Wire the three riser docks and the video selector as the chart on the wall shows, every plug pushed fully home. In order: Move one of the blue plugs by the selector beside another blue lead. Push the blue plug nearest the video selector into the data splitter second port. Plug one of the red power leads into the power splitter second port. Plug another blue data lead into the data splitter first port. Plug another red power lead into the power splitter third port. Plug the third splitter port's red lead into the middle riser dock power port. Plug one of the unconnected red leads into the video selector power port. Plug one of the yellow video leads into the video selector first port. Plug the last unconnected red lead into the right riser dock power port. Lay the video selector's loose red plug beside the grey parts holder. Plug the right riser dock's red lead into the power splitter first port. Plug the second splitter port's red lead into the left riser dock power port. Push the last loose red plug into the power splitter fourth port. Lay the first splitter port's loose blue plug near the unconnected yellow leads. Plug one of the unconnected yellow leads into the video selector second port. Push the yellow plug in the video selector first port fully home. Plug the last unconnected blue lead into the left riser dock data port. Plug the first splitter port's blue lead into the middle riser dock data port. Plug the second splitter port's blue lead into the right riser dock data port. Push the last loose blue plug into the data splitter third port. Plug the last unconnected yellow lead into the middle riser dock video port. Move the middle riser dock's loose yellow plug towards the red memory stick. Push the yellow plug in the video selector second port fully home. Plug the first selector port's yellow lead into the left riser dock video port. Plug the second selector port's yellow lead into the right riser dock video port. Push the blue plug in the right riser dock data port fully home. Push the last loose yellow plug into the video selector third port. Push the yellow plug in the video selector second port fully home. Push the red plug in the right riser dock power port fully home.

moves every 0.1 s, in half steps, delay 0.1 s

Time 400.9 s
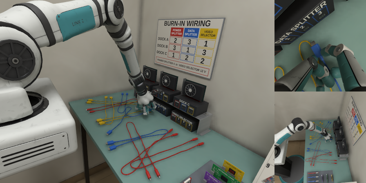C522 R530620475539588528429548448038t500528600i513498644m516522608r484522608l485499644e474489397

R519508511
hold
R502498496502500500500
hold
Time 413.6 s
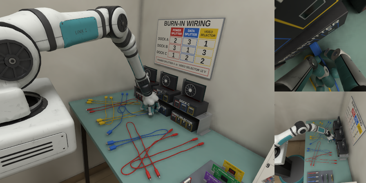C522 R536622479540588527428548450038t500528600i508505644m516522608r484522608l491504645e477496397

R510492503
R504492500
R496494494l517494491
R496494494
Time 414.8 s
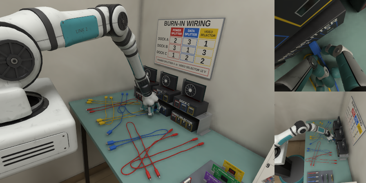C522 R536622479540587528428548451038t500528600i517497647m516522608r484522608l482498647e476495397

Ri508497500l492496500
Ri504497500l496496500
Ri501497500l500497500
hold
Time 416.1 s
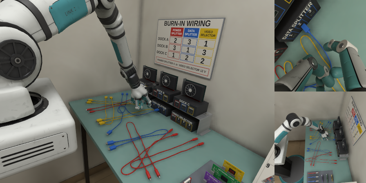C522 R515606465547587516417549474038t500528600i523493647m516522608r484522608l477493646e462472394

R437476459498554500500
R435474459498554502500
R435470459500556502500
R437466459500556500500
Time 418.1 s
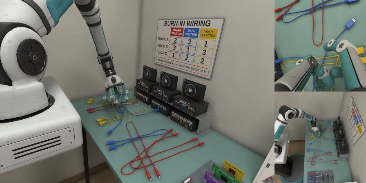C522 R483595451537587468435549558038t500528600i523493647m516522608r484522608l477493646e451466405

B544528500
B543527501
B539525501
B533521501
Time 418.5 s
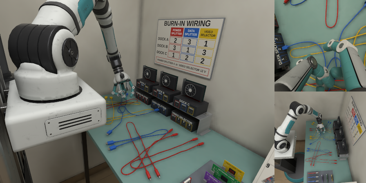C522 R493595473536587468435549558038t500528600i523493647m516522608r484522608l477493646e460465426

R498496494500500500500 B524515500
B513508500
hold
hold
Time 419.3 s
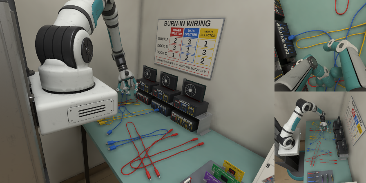C522 R496595482536587468435549558038t500528600i523493647m516522608r484522608l477493646e463466433

hold
hold
R484504497500512500500
R466512497500528500500
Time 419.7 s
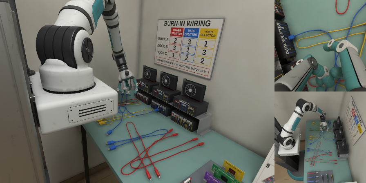C522 R495595482535587466437549560038t500528600i523493647m516522608r484522608l477493646e463466433

R448520498500542500500
R438524497500550500500
R433526495500554502500
R433524495498554504500
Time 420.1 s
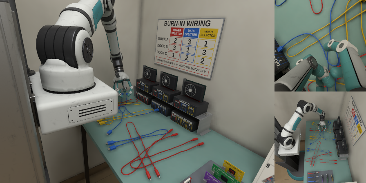C522 R482601482521587456462549579038t500528600i523493647m516522608r484522608l477493646e461473438

R435522495499554508500
R437520493499554512500
R439518493499554516500
R441516493500552520500
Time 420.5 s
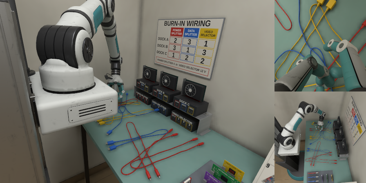C522 R467606481495587451493549587038t500528600i523493647m516522608r484522608l477493646e461478440

R441514491502550524500
R443516490504550526500
R449518492506546526500
R455522492508540521500
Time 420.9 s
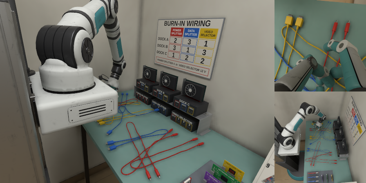C522 R453610480464584460516548586038t500528600i523493647m516522608r484522608l477493646e465478440

R465524491507532515500
R477524492505522512500
R490514495504510506500
hold
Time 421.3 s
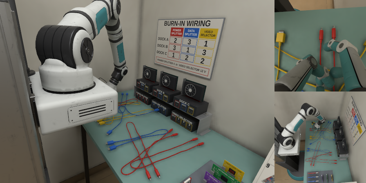C522 R447615479451582470527547584038t500528600i523493647m516522608r484522608l477493646e467479440

hold
hold
Rt500498514i499500491l502500492
Rt500482539i501500468l499499469
Rt500474542i502499467l498499467
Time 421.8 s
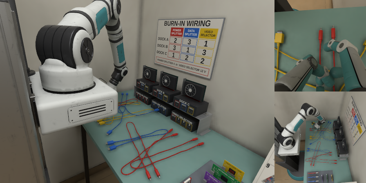C522 R448614480451582471527546584038t500527609i521493641m516522608r484522608l479494641e467479440

Rt500480525i506498475l494498475
Rt500490508i504498492l495498492
Rt500494503i503499497l497499497
Rt500496503i502500498l498499498
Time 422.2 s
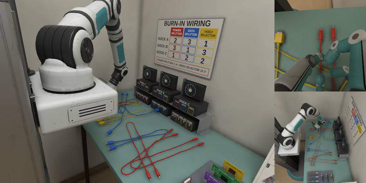C522 R448614480451582471527546585023t500504644i524492611m516522608r484522608l475492611e467479440

hold
hold
Rt500497500i492502503l500500499
Rt500483505i492502503
Rt500483505i492502502
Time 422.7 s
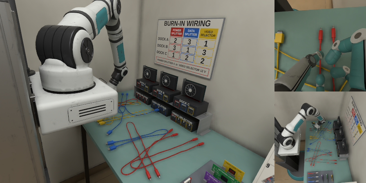C522 R448614480451582471527546585021t500498647i522493611m516522608r484522608l474491608e467479440

Rt500482504i492503502
Rt500482502i492503502
Rt500482501i493502502
Rt500482500i496501504
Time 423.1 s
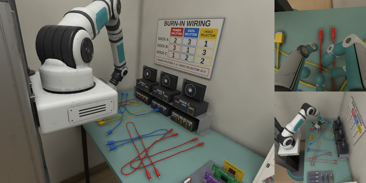C522 R448614480451582471527546585038t500473652i513496614m516522608r484522608l474491608e467479440

Rt500491499i499500505
Rt500499498i501500506
Rt500505497i502500506
Rt500506496i502499506
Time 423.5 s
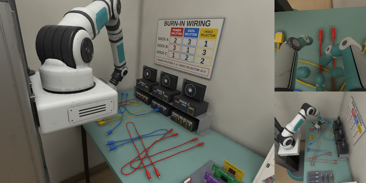C522 R448614480451582471527546585045t500463651i511496620m516522608r484522608l474491608e467479440

Rt500506496i502499506
Rt500505496i502499506r505493503
Rt500503498i503499506
Ri503499506r505493502
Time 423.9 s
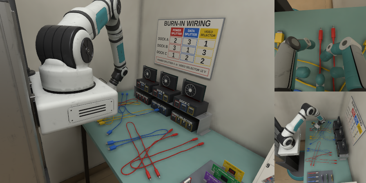C522 R448614480451582471527546585037t500471646i514495628m516522608r486519611l474491608e467479440

Ri503499506r505493502
Rt500499500i504499506r505493502
Ri504499506r505493501
Ri504499505r505493501
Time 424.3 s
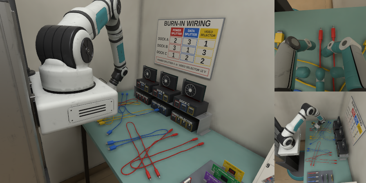C522 R448614480451582471527546585030t500471646i518494636m516522608r493510614l474491608e467479440

Ri505498505r505493500
Ri505498505r505493500
Ri505498505r505493499
Ri505499505r505492497
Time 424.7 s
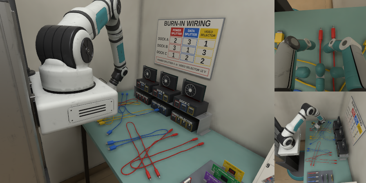C522 R448614480451582471527546585024t500470645i524492643m516522608r498502614l474491608e467479440

Ri504499503r505492495
Rr506492493
Rr506493491
Rr505493491
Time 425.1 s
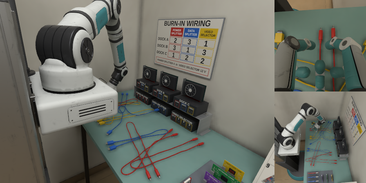C522 R448614480451582471527546585028t500470645i529491646m516522608r505493609l474491608e467479440

Rr505493490
Rr504494490
Rr504495491
hold
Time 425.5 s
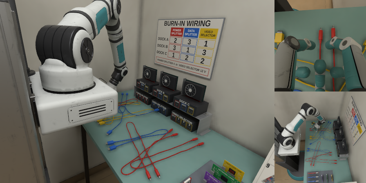C522 R448614480451582471527546585034t500470645i529491646m516522608r511485597l474491608e467479440

hold
hold
hold
hold
R485514489500502500500t500501500
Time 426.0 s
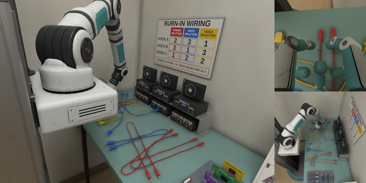C522 R448614480451582471527546585036t500470645i529491646m516522608r513483593l474491608e467479440

R472530480500506500500
R466536477500506500500
R470536478500506500500
R483532485
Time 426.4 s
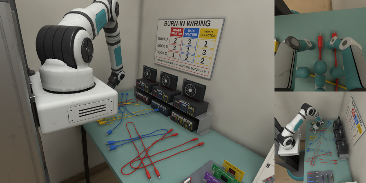C522 R441622476450582473530546583036t500471645i529491646m516522608r513483593l474491608e465482442

R493526493
R500518496
R500510498
hold
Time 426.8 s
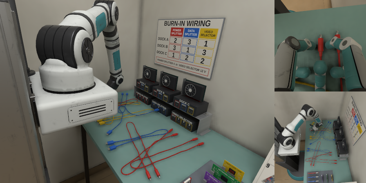C522 R440627475450582473531547583036t500471645i529491646m516522608r513483593l474491608e465486443

R500500498
hold
hold
Rt500510500i493502501
Rt500511502
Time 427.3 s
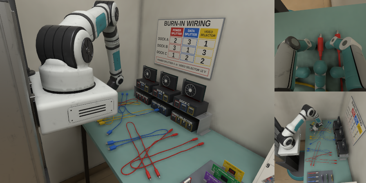C522 R440627475450582473531546583035t500472645i529491646m516522608r513483593l474491608e465486443

Rt500518496i484505493
Rt500521491i484505492
Rt500523488i485505491
Ri485503491
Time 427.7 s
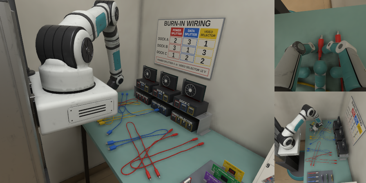C522 R440626475449582472531547583028t500483646i517497643m516522608r513483593l474491608e465486443

Ri485499491
Ri486496492
Rt500515491
Ri487495493
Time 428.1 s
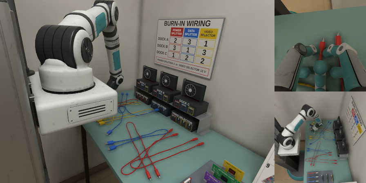C522 R440626474449581472530547583026t500486645i516501642m516522608r513483593l474491608e465486443

hold
hold
R502496502
R502484502t500516490i487495494
R500466500t500511493i487492494
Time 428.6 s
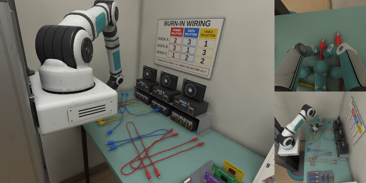C522 R440625475449582473531547583023t500491643i516503641m516522608r513483593l474491608e465484443

R500454498t500508495i486490494
R500466494
hold
R500498498
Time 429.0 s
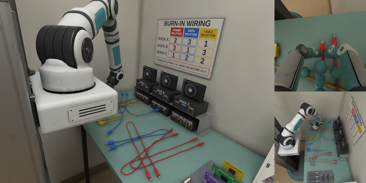C522 R440619475450582473531546583022t500491643i516503641m516522608r513483593l474491608e464479441

Ri486491493
hold
hold
hold
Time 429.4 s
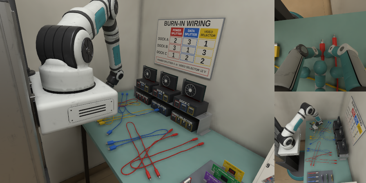C522 R440619475450582473531546583022t500491643i516503641m516522608r513483593l474491608e464479441

R498488500500486500500
R498478500500470500500
R504476496500458500500
R511478489500448500500
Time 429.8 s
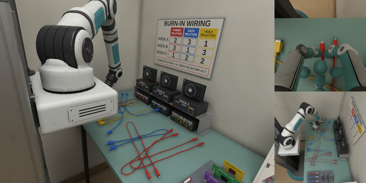C522 R441615475456582464514546588022t500491643i516503641m516522608r513483593l474491608e462479441

R517482483500442500500
R520488478498442500500
R520492478498442500500
R521494482498442500500
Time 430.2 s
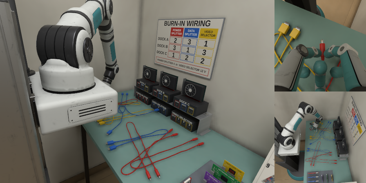C522 R446613471475582448475547585022t500491643i516504641m516522608r513483593l474491608e457480442

R523494488498442500500
R526494494500442500500
R528496502500442498500
R527496506500442498500
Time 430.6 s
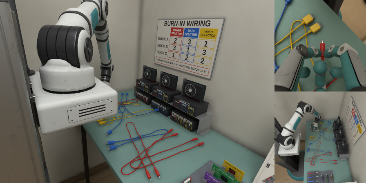C522 R452612470500581442441547566022t500491643i516504641m516522608r513483593l474491608e452481442

R527498508500442500500
R529496512500442500500
R531496514500442498500
R531498516500442498500
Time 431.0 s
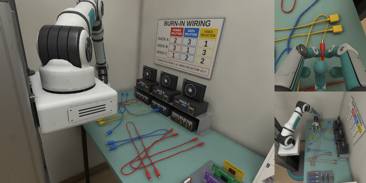C522 R460612473525581447418547534022t500491643i516504641m516522608r513483593l474491608e448481442

R533498517502442498500
R533498517502442498500
R534498521500442500500
R534498527500442500500
